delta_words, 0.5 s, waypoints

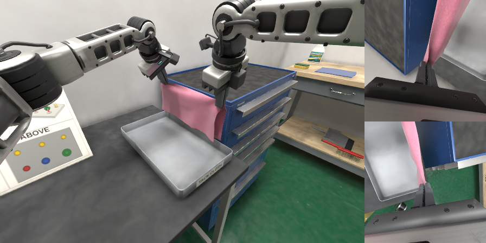R 107 189 408, 7 94 33, 73 -27 63, 3. L -69 189 608, 20 82 54, -65 53 -55, 2. Base. Camera 1215, 0 53 85, 100 0 0

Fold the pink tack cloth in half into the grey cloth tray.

R left 2 down 14 near 2 tipaway 1 tipright 1 open 1 L left 3 down 14 near 1 tipaway 0 close 1 B500500500
